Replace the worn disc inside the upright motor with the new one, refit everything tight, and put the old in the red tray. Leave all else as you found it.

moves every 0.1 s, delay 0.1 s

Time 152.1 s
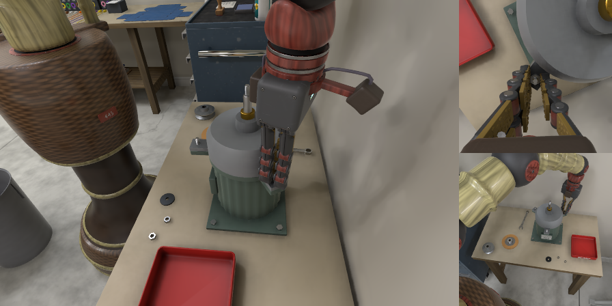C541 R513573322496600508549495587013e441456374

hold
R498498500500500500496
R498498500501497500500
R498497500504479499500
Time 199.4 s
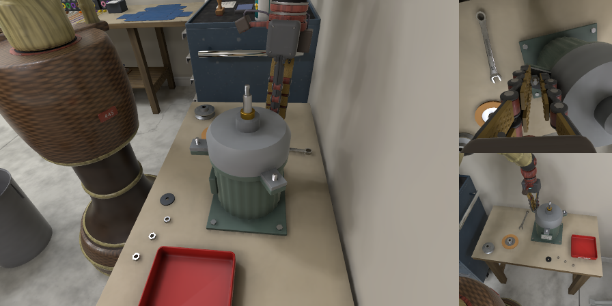C541 R519573366492599489481487403012e446439403

R498498500507441503500
R498498500505453502508
R498498500502476501500
hold
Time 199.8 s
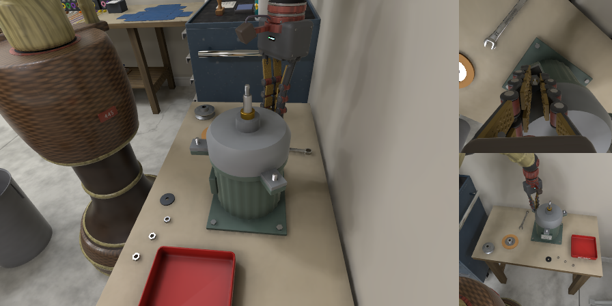C541 R519573366495600493556497417012e445438402

hold
hold
hold
hold
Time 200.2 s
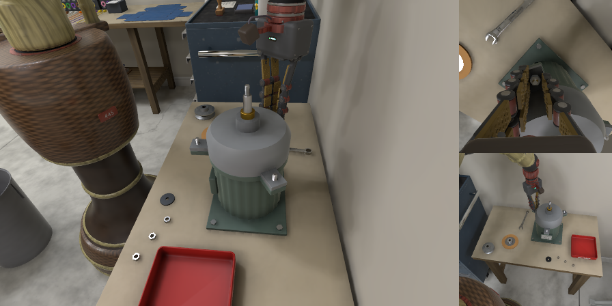C541 R518573366495600493561497421020e445438402

hold
R499496500499513499500
R499493500498536498500
R499491501498553496500
